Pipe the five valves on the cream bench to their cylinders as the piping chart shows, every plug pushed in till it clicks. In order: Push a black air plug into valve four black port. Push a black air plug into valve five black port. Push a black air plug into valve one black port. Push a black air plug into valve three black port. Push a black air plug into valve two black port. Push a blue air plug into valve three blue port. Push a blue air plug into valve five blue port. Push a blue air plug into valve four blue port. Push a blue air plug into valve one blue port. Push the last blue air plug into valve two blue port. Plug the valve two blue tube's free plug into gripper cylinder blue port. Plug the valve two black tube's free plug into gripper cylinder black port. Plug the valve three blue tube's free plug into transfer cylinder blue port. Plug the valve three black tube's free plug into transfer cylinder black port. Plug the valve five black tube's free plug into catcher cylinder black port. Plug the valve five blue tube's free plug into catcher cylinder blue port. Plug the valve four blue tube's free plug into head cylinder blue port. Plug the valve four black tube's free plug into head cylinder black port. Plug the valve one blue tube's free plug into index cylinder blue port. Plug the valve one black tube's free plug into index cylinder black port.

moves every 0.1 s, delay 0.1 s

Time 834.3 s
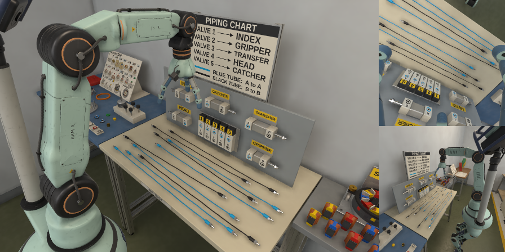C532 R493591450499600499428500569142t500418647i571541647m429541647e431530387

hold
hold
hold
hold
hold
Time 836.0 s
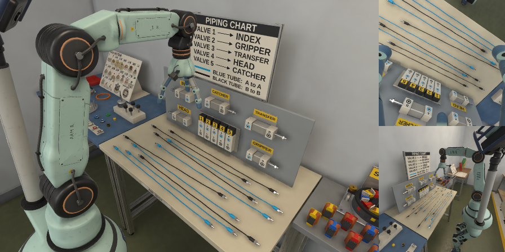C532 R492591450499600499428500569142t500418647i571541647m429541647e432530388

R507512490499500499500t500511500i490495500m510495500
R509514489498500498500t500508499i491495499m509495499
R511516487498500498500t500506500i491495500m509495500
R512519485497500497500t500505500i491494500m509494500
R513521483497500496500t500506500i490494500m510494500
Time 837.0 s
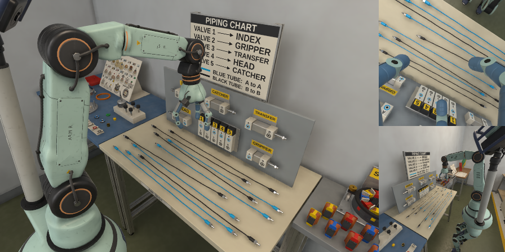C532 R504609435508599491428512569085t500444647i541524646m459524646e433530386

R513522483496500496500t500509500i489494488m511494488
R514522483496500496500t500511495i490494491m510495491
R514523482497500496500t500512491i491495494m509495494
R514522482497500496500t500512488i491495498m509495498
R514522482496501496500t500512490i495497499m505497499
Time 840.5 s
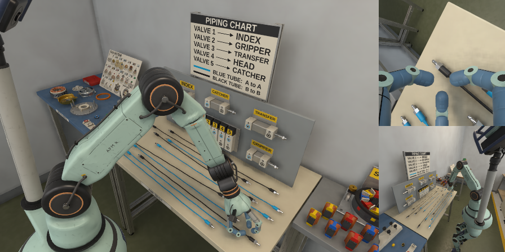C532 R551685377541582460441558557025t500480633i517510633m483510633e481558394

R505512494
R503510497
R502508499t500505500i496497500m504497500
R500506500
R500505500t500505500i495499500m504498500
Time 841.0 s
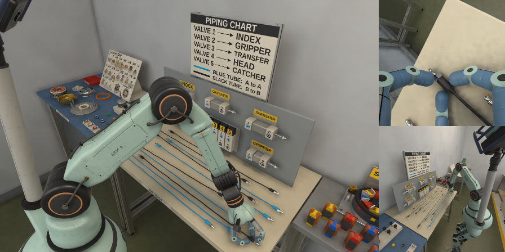C532 R554691374542582460441558557023t500481633i517509632m483509633e486563393

Rt500504500i495500500m505499500
Rt500504500i495500500m505499500
Rt500499500i495500500m505499500
Rt500500499i499501499m501501499
Rt500502498i496500497m504499497
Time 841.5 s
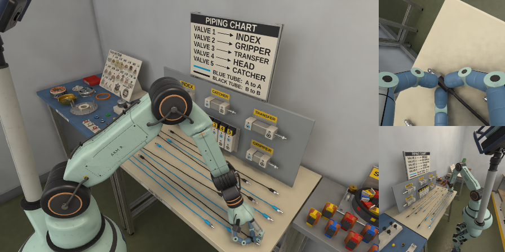C532 R554691374542582460441558557012t500485633i512505633m488505633e486564393

Rt500504498i495500497m505499497
Rm505499497
Ri494499497
R500502500
R499494501m506499497
R498483503501499499500
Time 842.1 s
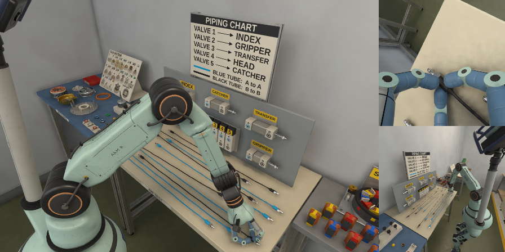C532 R554691374541582460441558557010t500487631i512505632m488505632e486564393

R495474509502495500500
R492471516503491501500t500500501m506499496
R489474526504487503500i493499496
R487480535505484504500
R486486540505482504500
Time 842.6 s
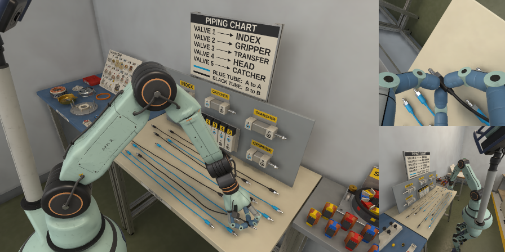C532 R550678384545585471431553550009t500488631i512505632m488505632e476553393

R486490540504482504500
R486492540504482503500
R487493540504482502500
R486494540504482502500i493500496
R486494540505482502500t500499501m507499496
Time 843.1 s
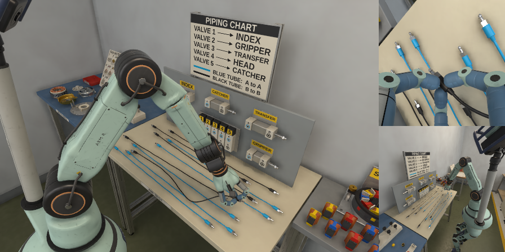C532 R542673406547588493416547527010t500488631i512505632m488505632e467546395

R487495539505482501500
R487496539504482500500
R486497540504482500500
R486498540504482499500
R486499540504482499500
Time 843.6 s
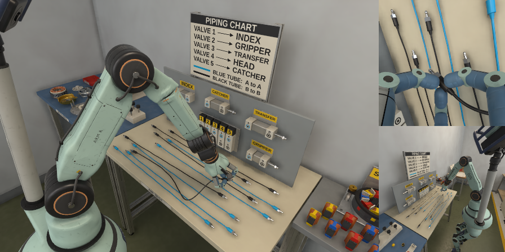C532 R535671428545588515411545501010t500487632i512505632m488505632e461544398

R486499541505481498500
R486500541505482497500
R487500541504482496500
R487500542504482495500
R487501541505483494500
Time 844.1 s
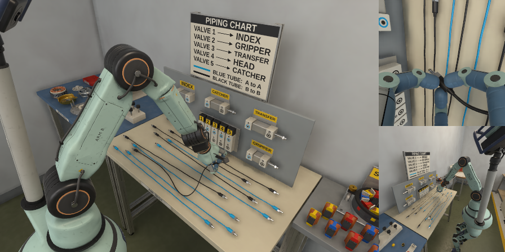C532 R527670451540585535417550474010t500487632i512505632m488505632e460545403

R490503542505483494500
R494504544505483493500
R501506542505485492500i492500495
R507509536505488493500
R512510528503492495500
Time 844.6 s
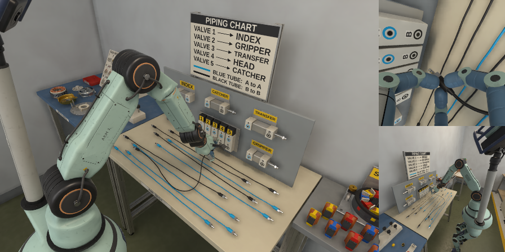C532 R524672475537576553435562457010t500487632i512505632m488506632e462550411

R514509519502496497500
R509506509501499498500
R503502502m507499496
hold
hold
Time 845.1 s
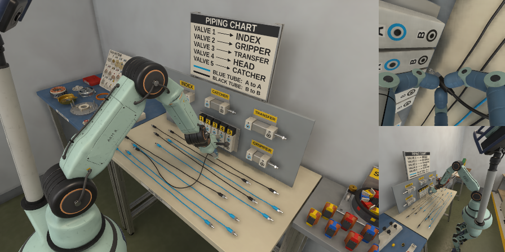C532 R528675482537573557440566455010t500487632i512505632m488506632e467557415

R503501503501500500500i491499494m508499495
R505502507t500501500i490499494m509498495
R506503508m509498494
R506503507500501499500
R505502506
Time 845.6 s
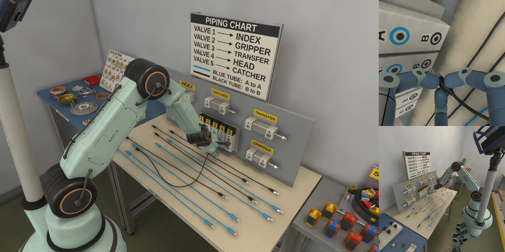C532 R531676485538573558440566455010t500487632i512505632m488506632e468559416

R504500505
R504500504
R504500505501500500500
R504500505505500496500
R503500504508501492500
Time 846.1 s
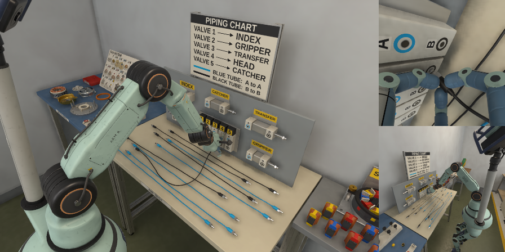C532 R533676487539571558441568457010t500488632i512506632m488506632e469560418

R505500504509503491500
R506499504509503491500t500502498i493496496m508497496
R504500503506502494500m508497496
Rt500502498
R502499502501500499500i493497496
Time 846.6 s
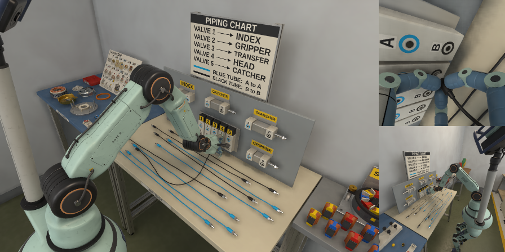C532 R534676489549558565449580468009t500490630i512506632m488506632e471564420

Rm507497496
hold
R500500500
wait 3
R501500501
Ri495498497m505498497
Ri499500499m501500499
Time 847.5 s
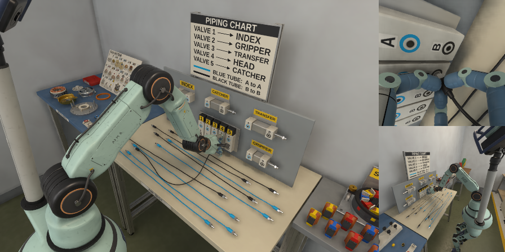C532 R534676489550557566449580469008t500490630i512505632m488505632e471564420

R500500500t500498500i501501500m499501500
Rt500496500i503502500m497502500
Rt500495500i503502500m496502500
hold
Rt500497501m499501500
Ri501501501
Rt500497502
R500501500503501497500
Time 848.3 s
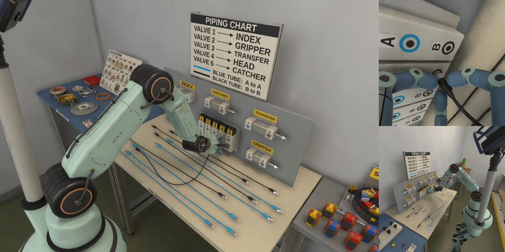C532 R534676489550557566449580469017t500485630i516507632m484508632e471564420

R498501499506501493500
R495503496509502490500m500501501
R493504493510502489500i500501500
R492504492511502488500t500499501
R493503494510502489500t500504501i495498500m504498500
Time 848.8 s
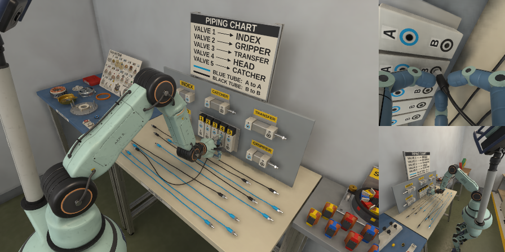C532 R533677487558542570459589480020t500483632i516508633m484508632e473568423

R496502497506502493500
R499501500t500505500m505498500
Rt500504500i495498500m504498500
R501500501t500504500i496498500m504498500
R502500502t500499500i496498500m504498500
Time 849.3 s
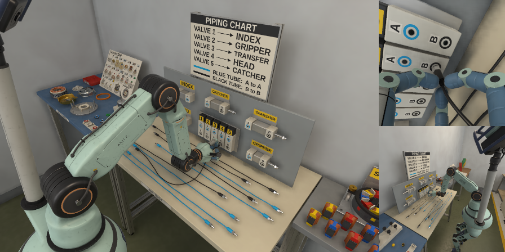C532 R531677486563529572469594489009t500487633i511506633m489506633e475574426

R503501503i500499500m504498500
R505501506t500505497i494496496m506497496
R508500508t500508496i492496494m508496494
R510499510t500505498i494498497m504498497
R510500511
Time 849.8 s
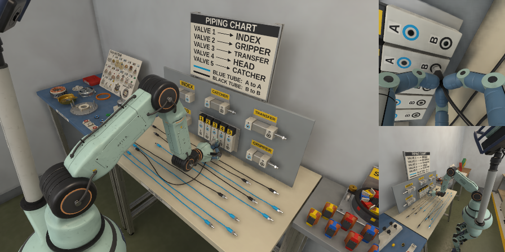C532 R532677486563529572469594489006t500488632i509506632m491505632e475574426

R508501509
hold
R504502505
R501502502
R500502501
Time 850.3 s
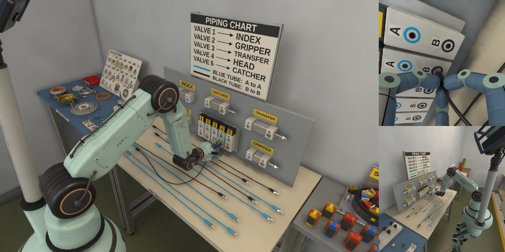C532 R533677487563529572469594489006t500488632i509506631m491506631e475575426

R501501502
hold
hold
R500501501i495497498
R499501499t500500499i499499499m500500499
R498501498t500495499i505503500m494503500
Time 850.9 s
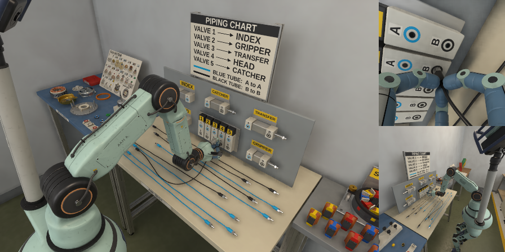C532 R533677487563529572469594489006t500488633i509505632m491505632e475574426

R497499497t500492500i508505500m492505501
R496491495500500501500i508505500m492505501
R496484493500500504500i505503501
R496481485498501510500
R497481476497503515500
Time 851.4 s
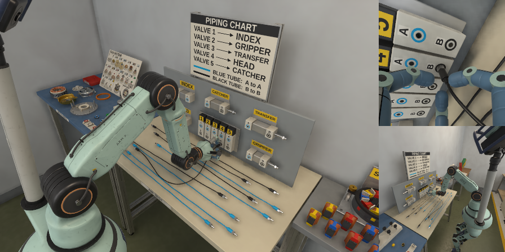C532 R531673485562531572466594489023t500480633i517510632m483510632e473570424

R500485470497505516500
R503490468496506516500
R507494468495507516500
R509496467495509516500
R511498467494510515500
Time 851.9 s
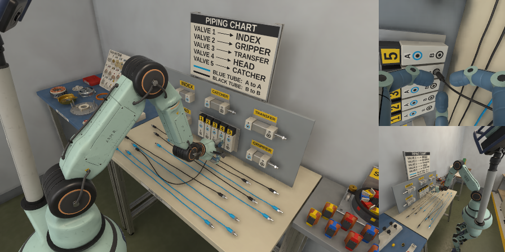C532 R531667469557552564441580488025t500480633i517510633m482510632e467554411

R513499468494510514500
R517499469493511512500
R521500471493513511500
R525500474493514510500
R528501477492514509500
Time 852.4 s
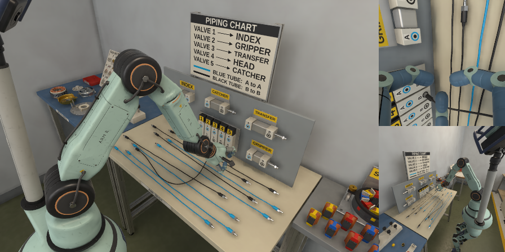C532 R540667451553572545421561495025t500480633i517510633m482510632e465548402

R533501479491514508500
R536502483491515506500
R537502487491515504500
R538501490491515503500
R539502490491516501500
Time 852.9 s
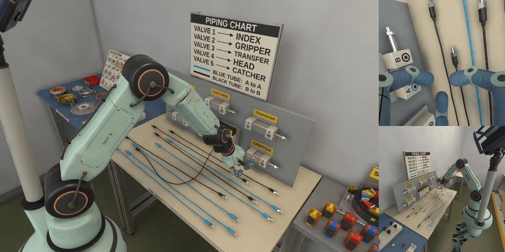C532 R557669441552583519414551509025t500480633i517510633m482510632e471552403

R536505491492516499500
R534508493492516498500
R531512494491516498500
R526519495492514498500
R519524497493510498500
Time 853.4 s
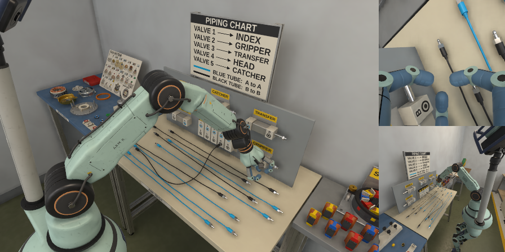C532 R576672435553584490420554525025t500480633i517510633m482510632e481566409

R510517498496506498500
hold
hold
hold
hold
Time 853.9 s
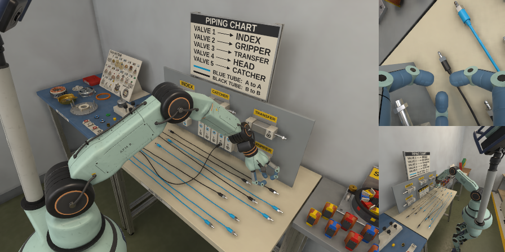C532 R581679433553582479424557530025t500480633i517510633m482510632e485575413

hold
R507510499
R513520497499500500500
R516523495
R514520495
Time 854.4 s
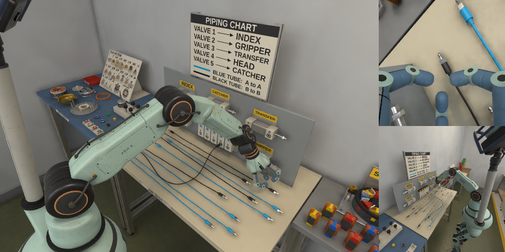C532 R583683433553582479424557530025t500480633i517510633m482510632e488580413

R511515496
R508512497
R504511498
R501509499t500506500i496497500m504498500
R500506500
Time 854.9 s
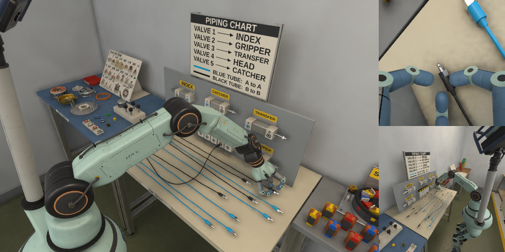C532 R589691431553582479424557529025t500480633i517510633m482510632e492588413

R500506500t500505500i495498500
Rt500504499i495499500m504499500
Rt500499500i495499501m504499501
Ri499502500m504499501
Rt500501499i497501498m502501499
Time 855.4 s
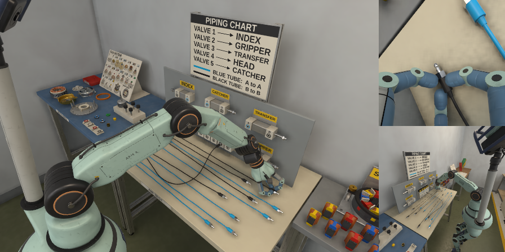C532 R588692431553582479424557529014t500485633i514506633m486506632e492588413

Rt500504498i494500496m504500497
Ri493499496
hold
Ri495499497
R501503500t500501500
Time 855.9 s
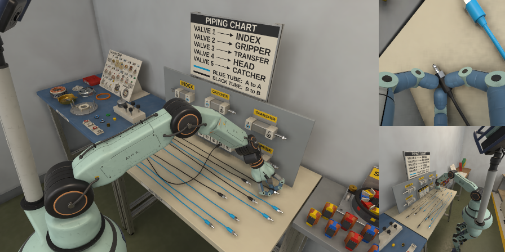C532 R589692431553582479424557529012t500487631i513505632m487505631e492589413

R497495498
R492486495500498500500
R484476492500494501500t500502499i495499497
R475472490499489502500i494499497m504500498
R465474490499485503500
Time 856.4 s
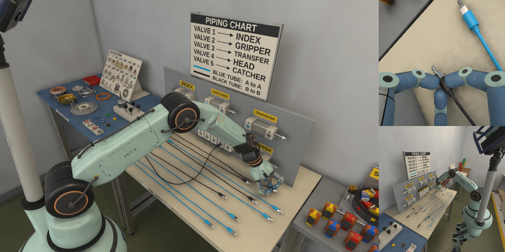C532 R585687429554582481422557526011t500488631i513505632m487505631e490581411

R457479491499483504500
R451484492499482505500
R449488493500481505500
R448491494501481505500
R447492495501481505500
